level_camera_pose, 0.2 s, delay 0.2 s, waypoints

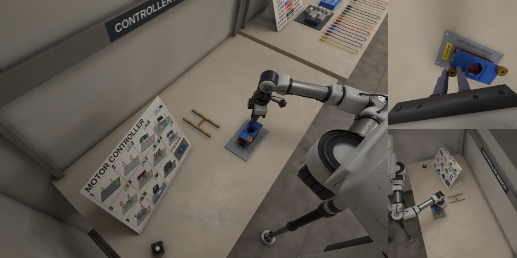R 289 802 610, 0 100 0, -8 0 -100, 21. Base. Camera 900, 2 83 56, 100 -2 0
R572700402500600500492500400021 B500500500

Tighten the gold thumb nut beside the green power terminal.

R572701402500600500492500400029
